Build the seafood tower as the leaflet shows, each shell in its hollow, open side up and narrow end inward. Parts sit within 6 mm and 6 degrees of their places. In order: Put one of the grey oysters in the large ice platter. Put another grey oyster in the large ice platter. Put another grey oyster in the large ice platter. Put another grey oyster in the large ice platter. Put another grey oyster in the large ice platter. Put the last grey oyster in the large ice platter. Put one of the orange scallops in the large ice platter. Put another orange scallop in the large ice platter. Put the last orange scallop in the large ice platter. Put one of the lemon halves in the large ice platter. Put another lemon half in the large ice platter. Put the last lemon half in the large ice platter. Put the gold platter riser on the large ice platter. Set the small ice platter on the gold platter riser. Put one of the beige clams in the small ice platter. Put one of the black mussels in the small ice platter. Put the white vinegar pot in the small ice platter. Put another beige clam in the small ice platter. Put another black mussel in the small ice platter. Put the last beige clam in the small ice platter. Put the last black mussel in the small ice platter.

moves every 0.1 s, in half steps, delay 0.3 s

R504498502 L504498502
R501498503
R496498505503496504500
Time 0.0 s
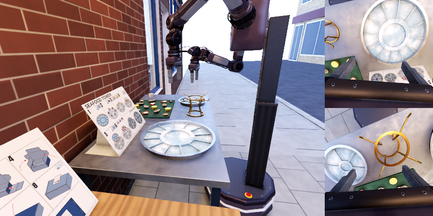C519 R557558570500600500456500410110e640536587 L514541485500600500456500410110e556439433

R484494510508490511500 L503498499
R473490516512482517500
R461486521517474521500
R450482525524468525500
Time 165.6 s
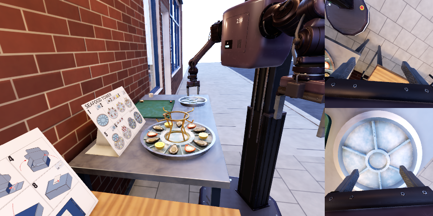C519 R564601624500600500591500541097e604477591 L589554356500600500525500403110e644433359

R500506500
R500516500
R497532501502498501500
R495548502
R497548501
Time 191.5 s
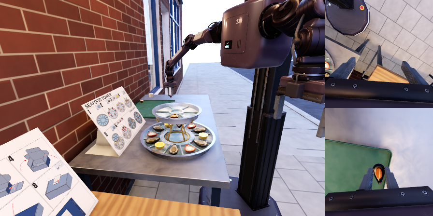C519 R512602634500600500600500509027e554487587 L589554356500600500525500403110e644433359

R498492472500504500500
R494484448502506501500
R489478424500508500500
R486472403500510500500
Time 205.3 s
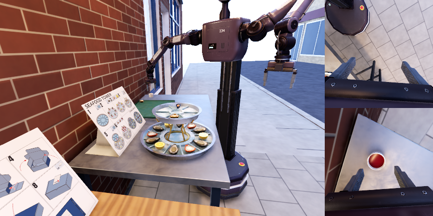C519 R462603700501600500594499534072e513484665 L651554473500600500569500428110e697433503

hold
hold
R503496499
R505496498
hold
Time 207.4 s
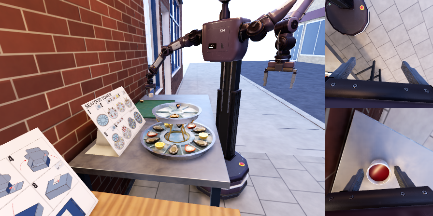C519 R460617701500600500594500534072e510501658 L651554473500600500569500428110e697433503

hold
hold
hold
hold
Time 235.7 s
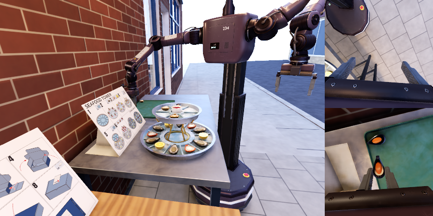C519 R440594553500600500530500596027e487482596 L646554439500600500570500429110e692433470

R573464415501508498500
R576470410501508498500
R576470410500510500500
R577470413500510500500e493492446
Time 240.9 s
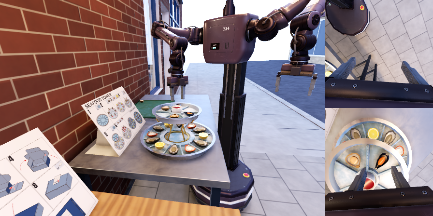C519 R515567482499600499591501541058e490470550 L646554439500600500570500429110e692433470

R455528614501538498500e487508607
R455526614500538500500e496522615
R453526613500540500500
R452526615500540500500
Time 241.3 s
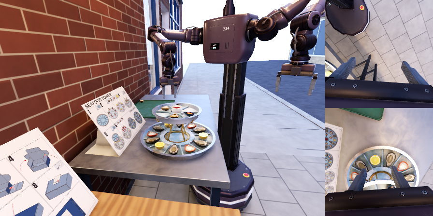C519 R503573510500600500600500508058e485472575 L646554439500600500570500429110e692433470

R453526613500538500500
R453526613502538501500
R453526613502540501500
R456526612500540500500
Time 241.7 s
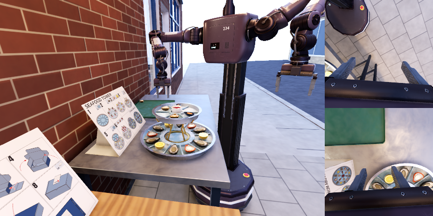C519 R493578532500600499598500481058e489478602 L646554439500600500570500429110e692433470

R454524611500540500500
R453524613500538500500
R454524611500538500500
R456524612502540501500
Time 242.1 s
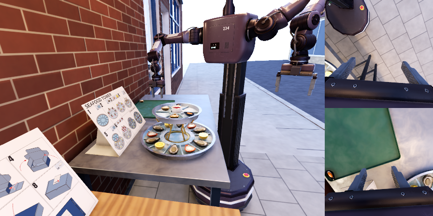C519 R482585560500600500586500449058e500481623 L646554439500600500570500429110e692433469

R454522611502540501500e541504535
R454522611500540500500e536506531
R455522609499540502500e525506521
R456522612502540501500
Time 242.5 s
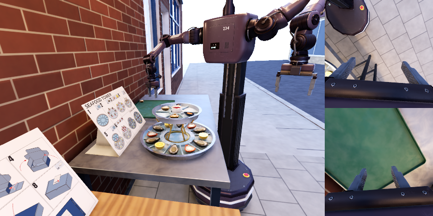C519 R472590582500600500569500428058e510482634 L646554439500600500570500429110e692433469

R455522614500538500500
R454522611500538500500
R454522611502540501500e477492483
R455520609501540503500e469494476
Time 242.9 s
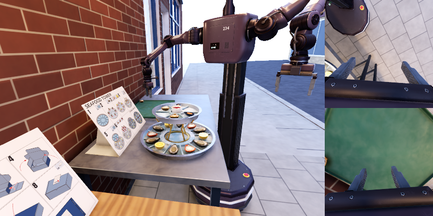C519 R460596610500600500541500409058e514482637 L646554439500600500570500429110e692433469

R459518600501536503500
R464516589500532500500
R470512572500526500500
R478508556501520503500
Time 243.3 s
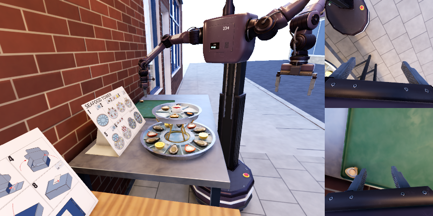C519 R450601634500600500512500401058e507482631 L646554439500600500570500429110e692433469

R486504538501512503500e487520485
R493502523502508501500e496516489
R501500512e497510496
hold
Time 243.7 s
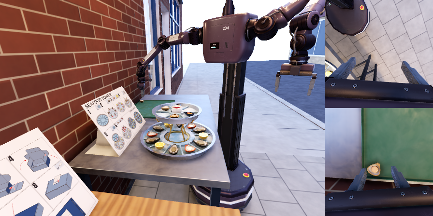C519 R445603646500600500497500400058e502485625 L646554439500600500570500429110e692433469

hold
hold
hold
hold
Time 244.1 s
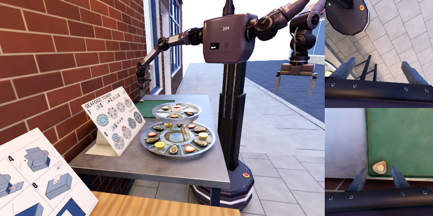C519 R444603648500600501494501400058e502487625 L646554439500600500570500429110e692433469

R504500497
hold
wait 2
R498502499
R493510501
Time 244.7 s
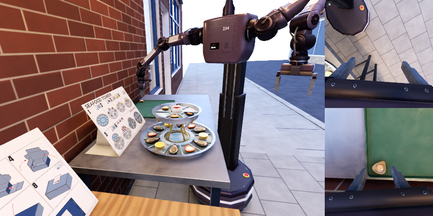C519 R444604648500600501495501400058e502487625 L646554439500600500570500429110e692433469

R488524501498498499500
R488536503
R493540501499498502500
R500536500
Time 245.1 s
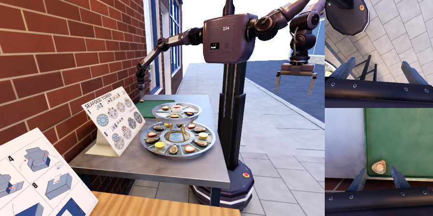C519 R442608648501600500495500400058e500490621 L646554439500600500570500429110e692433469

R504526502
R504514500
R503504499
hold
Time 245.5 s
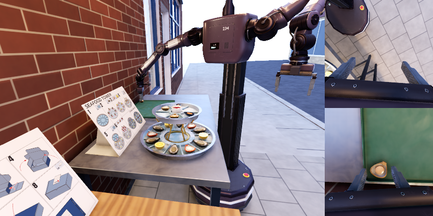C519 R441615648500600499496499400058e499499617 L646554439500600500570500429110e692433469

hold
R502498501500500500478
hold
hold
hold
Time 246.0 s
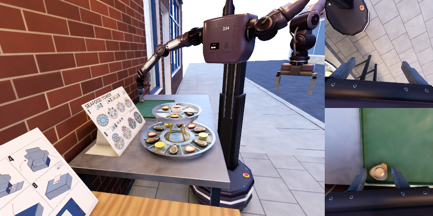C519 R441616648500600499496499400058e499500616 L646554439500600500570500429110e692433469

hold
hold
hold
hold
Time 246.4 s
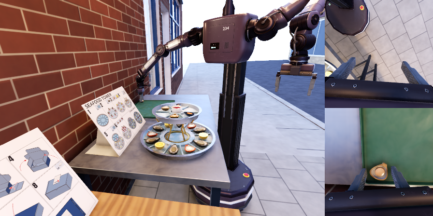C519 R441616648500600499496499400041e499500616 L646554439500600500570500429110e692433469

R503496499
R503490499
R502480501
R500464500
R503454499
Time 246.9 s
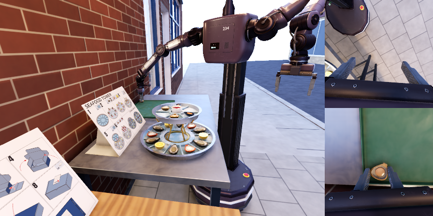C519 R441615648500600499496499400041e499499617 L646554439500600500570500429110e692433469

R503452499
R504456500
R504468500
R503482499
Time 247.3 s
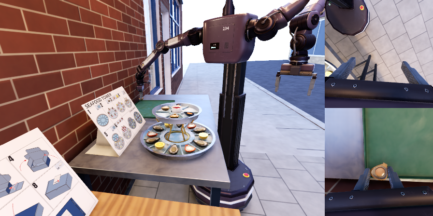C519 R441606648500600500496500400041e500491621 L646554439500600500570500429110e692433469

R503490499
hold
R502498501
hold
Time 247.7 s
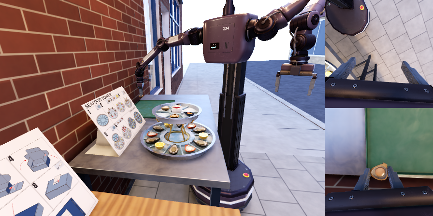C519 R441602648500600500496500400041e501488623 L646554439500600500570500429110e692433469

R503498499
R506496492502496501500
R510492483502488501500
R518488467500478500500
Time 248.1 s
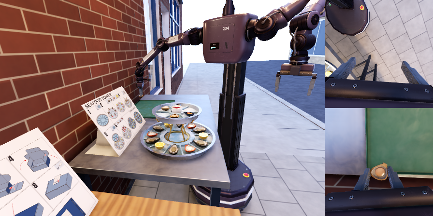C519 R441602648500600499496500400041e501488623 L646554439500600500570500429110e692433469

R528486449500468500500
R538482429500456500500
R546478413500444500500
R552474401500436500500
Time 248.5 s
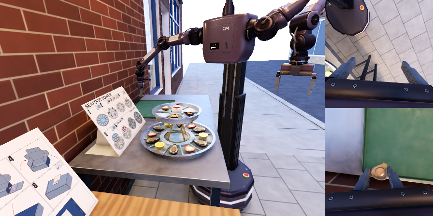C519 R445601641500600500512500401041e504483628 L646554439500600500570500429110e692433469

R556474396498434499500
R555474393499432497500
R556474391501430498500
R555474393500432500500
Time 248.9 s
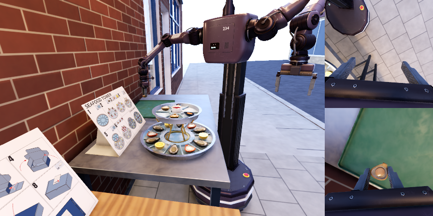C519 R455595620499600500556501417041e512478635 L646554439500600500570500429110e692433469

R555472393498432499500
R557472394498432499500
R557474394500432500500
R555474393500432500500
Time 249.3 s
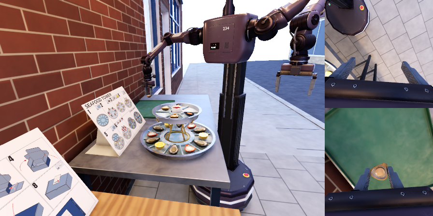C519 R469589593500600500593500464041e513477636 L646554439500600500570500429110e692433469

R555472393501432498500
R554470395501432498500
R554472395498432499500
R554472395498432499500e449518436
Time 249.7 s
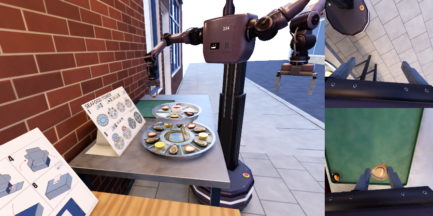C519 R479584572500600500600500509041e507479631 L646554439500600500570500429110e692433469

R556470396500432500500e445512421
R554470395500432500500e446512408
R554472395500432500500e451512399
R555470393500432500500e454492387
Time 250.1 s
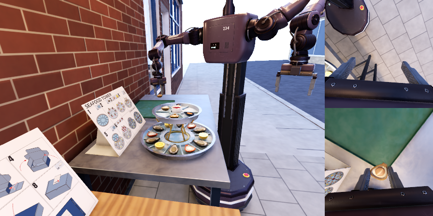C519 R491577548500600500581500559041e496483617 L646554439500600500570500429110e692433469

R557470394498432499500e462466376
R556470396498432499500e474444368 Le499500497
R553470397500432500500e490434362
R554474395500432500500e505444363
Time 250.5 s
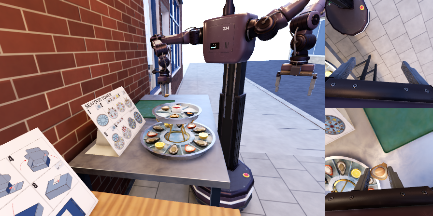C519 R505570521500600500533500594041e486481592 L646554439500600500570500429110e692433469

R555482393498432499500e520456370
R554490395498430499500e533464374
R554494395498430499500
R552496399498434499500
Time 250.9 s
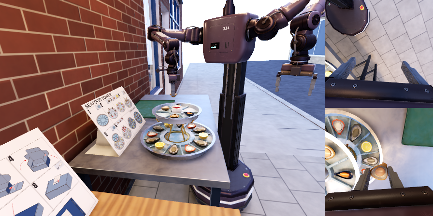C519 R517566497500600500481500598041e487469562 L646554438500600500570500429110e692433469

R550496409498440499500
R542496420497446501500
R535498435497454501500
R525510452498466499500
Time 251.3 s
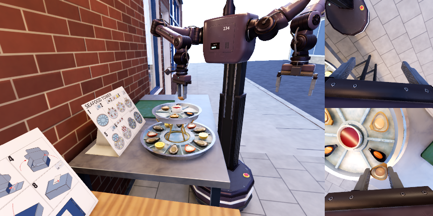C519 R527565477501600501441500580041e497466538 L646554438500600500570500429110e692433470

R517522468500478500500
R509536486
R503544499498498499500
R498538504
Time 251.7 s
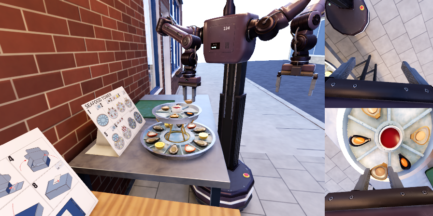C519 R533569465500600500420500560041e505467527 L646554438500600500570500429110e692433470

R498524504500500500510
R500510504499500502508
hold
R501500503500500500500
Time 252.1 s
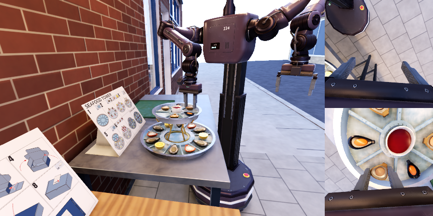C519 R533576465501600500420500560041e506472525 L646554439500600500570500429110e692433470

hold
hold
hold
hold
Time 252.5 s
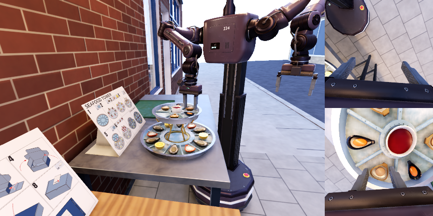C519 R533576465500600500420500560049e506472525 L646554438500600500570500429110e692433470

hold
hold
hold
R497498505
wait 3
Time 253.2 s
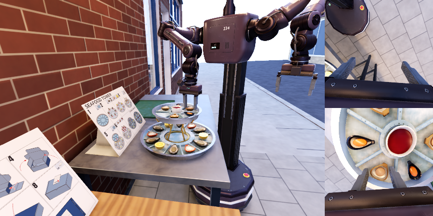C519 R533576465500600500420500560049e506472525 L646554438500600500570500429110e692433470

R501486503
R500472504500500500493
R494458508500504500500
R486450515500510500500
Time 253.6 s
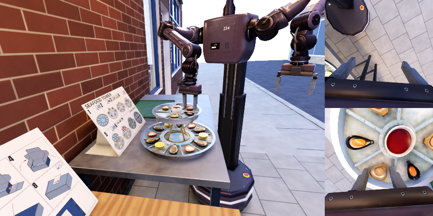C519 R533574465500600500420500560049e506471526 L646554438500600500570500429110e692433470

R469464532498522499500
R451484548498536499500
R432496563496548498500
R418502574496558498500
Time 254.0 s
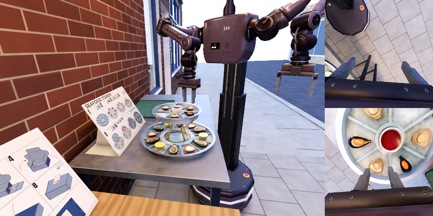C519 R528566470500600499428501570042e502467531 L646554438500600500570500429110e692433470

R412502582497564496500
R411502586496566498500
R409502585496566498500e471506603
R409502585496566498500
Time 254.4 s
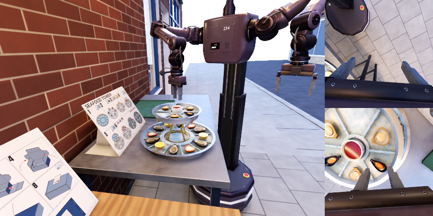C519 R509566486501600496467504594042e490469551 L646554439500600500570500429110e692433470

R407500584497566501500
R406502586496566503500
R406502586496566503500
R407502584497566501500e508508577
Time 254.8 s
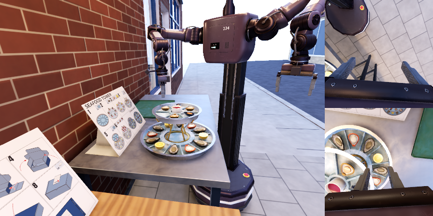C519 R489567504498600493518507598042e485471575 L646554439500600500570500429110e692433470

R407500584496566503500e512504572
R407500584496566503500e514510564
R408502587496568503500e515510553
R408504587498568504500e512506539
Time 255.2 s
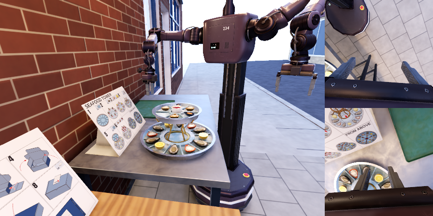C519 R468568523493599492564510576042e487473594 L646554439500600500570500429110e692433469

R407508584500566504500
R410514583498564504500
R415528581499562502500
R419540577501558503500
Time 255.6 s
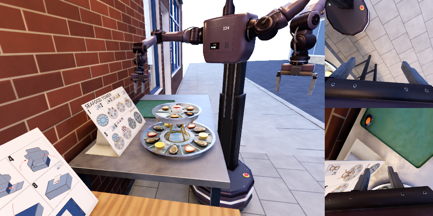C519 R446569542488599496593513534042e490475604 L646554439500600500570500429110e692433469

R433554561501548503500
R451566548499536502500
R474582527499522502500e489528464
R490594513502510501500e489534453
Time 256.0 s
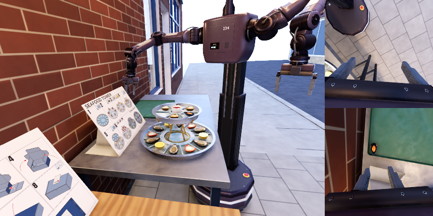C519 R431578556487599500599513498042e489479603 L646554439500600500570500429110e692433469

R498586504
R503568499
R505544498
R504526500
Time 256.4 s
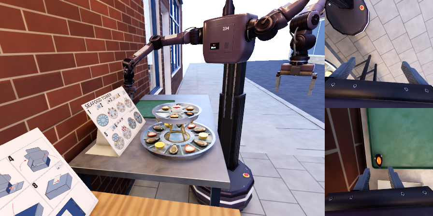C519 R427599560487599503598513487042e487487594 L646554439500600500570500429110e692433470

R504510502
R503502499
hold
hold
